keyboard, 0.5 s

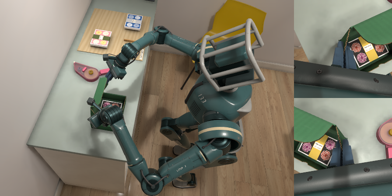R -124 954 723, -54 81 -24, -47 -5 88, 2. L -155 955 513, -45 81 38, 70 6 71, 2. Camera 1103, 7 83 55, 100 -9 0

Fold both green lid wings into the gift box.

R> d12 f5 s12 k2 e21 j2 z2 L> d15 f4 w8 i2 q21 j1 z2
